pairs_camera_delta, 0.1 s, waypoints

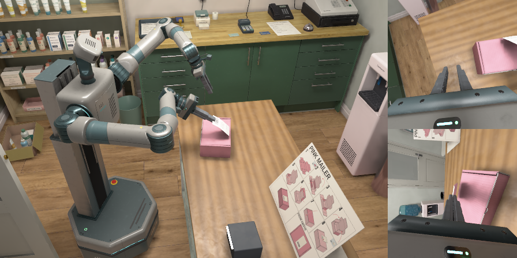R 94 -49 1664, 87 43 25, -49 65 58, 0. L 92 -222 1867, 43 72 54, -9 63 -77, 28. Base. Camera 1192, -1 -77 -63

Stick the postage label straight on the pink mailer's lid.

R: position x=-13 y=+21 z=+20 rotation rx=+0.0 ry=-0.1 rz=+0.2 | L: position x=+7 y=+20 z=-18 rotation rx=+3.1 ry=+7.7 rz=+9.5 | base forward=+0 left=+0 turn_left=+0.1
